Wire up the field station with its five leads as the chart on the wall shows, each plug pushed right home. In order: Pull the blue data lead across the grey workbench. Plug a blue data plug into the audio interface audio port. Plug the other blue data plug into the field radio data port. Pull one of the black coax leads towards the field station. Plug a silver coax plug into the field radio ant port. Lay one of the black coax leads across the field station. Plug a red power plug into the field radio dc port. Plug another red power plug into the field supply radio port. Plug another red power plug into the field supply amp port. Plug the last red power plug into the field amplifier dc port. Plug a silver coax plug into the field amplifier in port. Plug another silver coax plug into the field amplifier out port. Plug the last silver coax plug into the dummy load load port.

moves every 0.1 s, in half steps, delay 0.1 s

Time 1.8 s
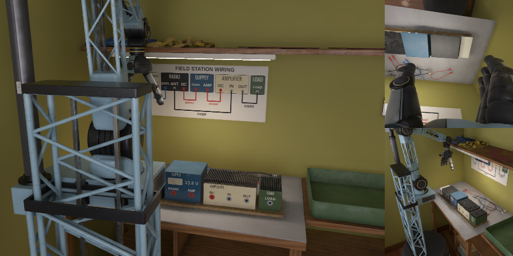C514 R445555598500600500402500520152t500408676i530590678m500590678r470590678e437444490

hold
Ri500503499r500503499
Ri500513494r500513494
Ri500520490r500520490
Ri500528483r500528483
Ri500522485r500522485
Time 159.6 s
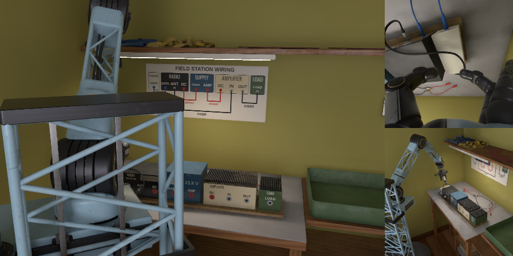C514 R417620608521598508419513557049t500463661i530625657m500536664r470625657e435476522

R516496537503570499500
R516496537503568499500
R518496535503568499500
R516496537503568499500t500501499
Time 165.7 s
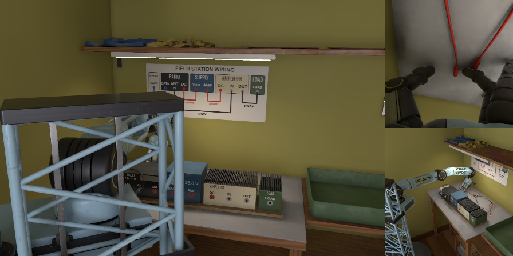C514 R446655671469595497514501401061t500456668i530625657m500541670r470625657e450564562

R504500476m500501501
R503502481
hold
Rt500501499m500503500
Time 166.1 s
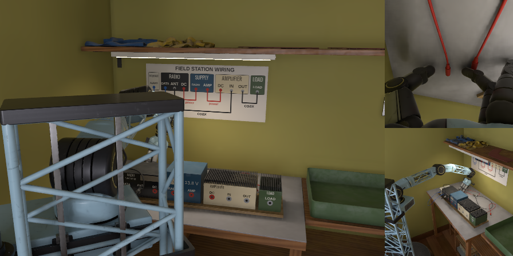C514 R446654666469595497514502401061t500456669i530625657m500540671r470625657e448551561

hold
hold
R499500502496500499500t500504494m500498495
R498500506489500498500t500507490m500494490
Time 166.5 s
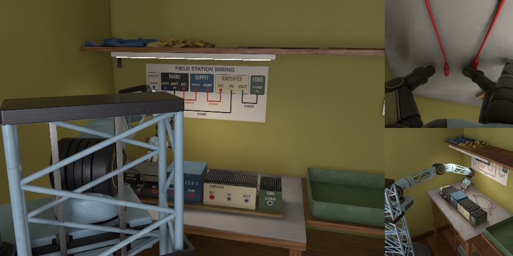C514 R446654666469595497514501401061t500457668i530625657m500541670r470625657e448551561

R498500506488500497500t500509491m500490491
Rt500509494m500490494
Rm500489498
R499498497m500494499
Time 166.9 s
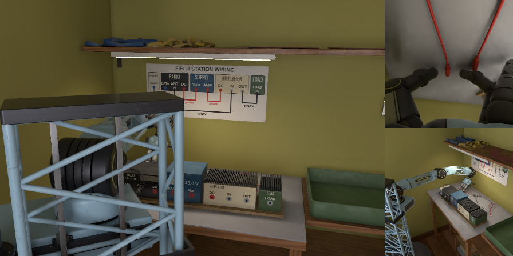C514 R446655667471595490514494401043t500466659i530625657m500532661r470625657e449563562

R500504500t500503500m500495500
R500506500t500503501m500496500
R500510500t500504501
R500510500t500501501m500499500
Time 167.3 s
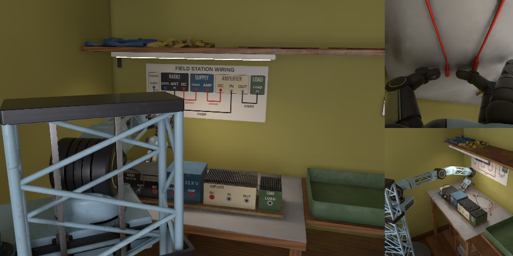C514 R446655667471595490514494401031t500471657i530625657m500524660r470625657e450563562

R500512500t500509497i500498502m500488494r500498502
R500512500t500501500i500500499m500499500r500499500
R500512500t500503500
R500512500t500500502i500504496r500502498
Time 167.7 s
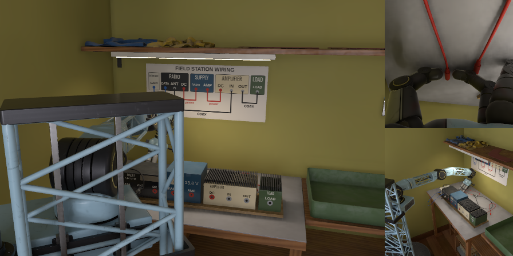C514 R446658667471595490514495401017t500476656i530624658m500517657r470623658e450566562

R500500500i500503497r500503497
Rt500499503i500503497r500503497
Ri500503497r500505496
Rt500498502
